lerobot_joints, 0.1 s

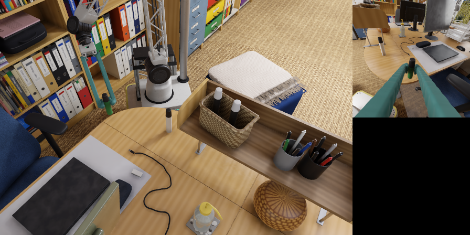R joints 84 -3 141 58 68 44, 416 -301 117, 77 21 -60, 26 -97 0, 28. Torso joints 97. Camera 1332 -113 1022, -64 12 -76, 18 98 0
{"j1.pos": 84.1, "j2.pos": -2.8, "j3.pos": 141.5, "j4.pos": 58.1, "j5.pos": 68.4, "j6.pos": 44.4, "grip.pos": 15, "t1.pos": 97.5}

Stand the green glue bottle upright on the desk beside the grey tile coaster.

{"j1.pos": 83.9, "j2.pos": -2.9, "j3.pos": 141.4, "j4.pos": 58.1, "j5.pos": 68.4, "j6.pos": 44.6, "grip.pos": 9, "t1.pos": 97.5}
